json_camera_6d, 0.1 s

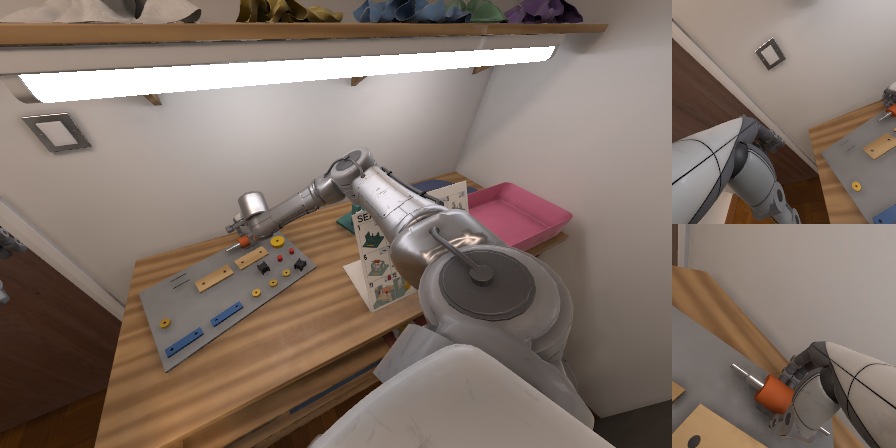R -332 57 878, 0 76 65, -68 -48 55, 38, tips 14 23 134, 25 78 135, 7 77 135, -11 77 131. L -512 71 361, 0 75 66, 70 47 -54, 104, tips 9 10 133, 25 -112 135, 6 -113 135, -11 -113 131. Base. Head -44 41. Camera 653, 0 -75 -66
{"right": {"position": [-0.332, 0.057, 0.878], "rotation": [-0.731, 0.445, -0.517, -0.682, -0.478, 0.553], "gripper": 0.038, "thumb": [0.014, 0.023, 0.134], "index": [0.025, 0.078, 0.135], "middle": [0.007, 0.077, 0.135], "ring": [-0.011, 0.077, 0.131]}, "left": {"position": [-0.512, 0.071, 0.361], "rotation": [0.717, -0.456, 0.527, 0.697, 0.472, -0.541], "gripper": 0.104, "thumb": [0.009, 0.010, 0.133], "index": [0.025, -0.112, 0.135], "middle": [0.006, -0.113, 0.135], "ring": [-0.011, -0.113, 0.131]}, "base": [0.000, 0.000, 0.000], "head": [-0.770, 0.714]}

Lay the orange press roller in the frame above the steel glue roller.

{"right": {"position": [-0.332, 0.057, 0.878], "rotation": [-0.731, 0.444, -0.517, -0.682, -0.478, 0.554], "gripper": 0.038, "thumb": [0.014, 0.021, 0.134], "index": [0.025, 0.076, 0.135], "middle": [0.007, 0.078, 0.135], "ring": [-0.011, 0.075, 0.131]}, "left": {"position": [-0.512, 0.071, 0.361], "rotation": [0.717, -0.457, 0.526, 0.697, 0.472, -0.541], "gripper": 0.104, "thumb": [0.009, 0.010, 0.133], "index": [0.025, -0.112, 0.135], "middle": [0.006, -0.113, 0.135], "ring": [-0.011, -0.113, 0.131]}, "base": [0.000, 0.000, 0.000], "head": [-0.770, 0.714]}
